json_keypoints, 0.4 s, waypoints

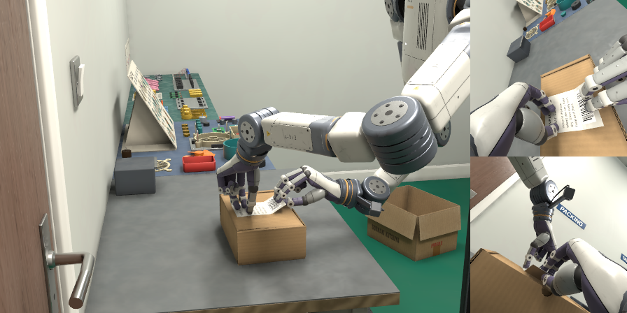R 432 24 94, 91 9 -41, 41 3 91, 0, tips 14 41 123, 23 53 125, 6 53 124, -10 43 56, -22 42 51. L 515 42 92, -2 4 -100, -41 91 5, 21, tips 15 -29 125, 23 -64 125, 7 -66 125, -10 -40 66, -22 -39 60. Base. Camera 644 1303 582, -8 -95 -28, -100 9 -2
{"right": {"points": [323.0, 13.4, 142.7, 427.8, 23.8, 84.4, 436.0, 24.5, 102.6], "thumb": [14.1, 41.4, 123.2], "index": [22.8, 52.9, 124.8], "middle": [5.7, 53.2, 124.3], "ring": [-9.8, 43.1, 55.7], "little": [-22.0, 41.6, 51.3]}, "left": {"points": [517.6, 37.6, 211.8, 506.5, 61.3, 92.9, 523.6, 23.6, 91.0], "thumb": [14.8, -29.1, 124.6], "index": [23.3, -64.5, 125.1], "middle": [6.6, -66.5, 125.5], "ring": [-9.8, -40.2, 66.0], "little": [-21.6, -39.1, 59.5]}, "base": [0.0, 0.0, 0.000]}

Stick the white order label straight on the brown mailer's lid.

{"right": {"points": [322.8, 13.5, 147.5, 426.6, 23.9, 86.9, 436.7, 24.7, 109.5], "thumb": [14.0, 37.8, 123.4], "index": [22.9, 56.3, 124.7], "middle": [5.7, 56.7, 124.3], "ring": [-9.9, 42.4, 55.7], "little": [-21.6, 41.2, 51.6]}, "left": {"points": [518.8, 39.3, 201.3, 506.8, 65.7, 82.8, 525.3, 25.3, 80.3], "thumb": [15.0, -28.7, 124.7], "index": [24.4, -71.0, 127.0], "middle": [6.6, -66.4, 126.4], "ring": [-9.9, -40.1, 66.6], "little": [-20.6, -39.1, 60.1]}, "base": [0.0, -0.1, 0.000]}
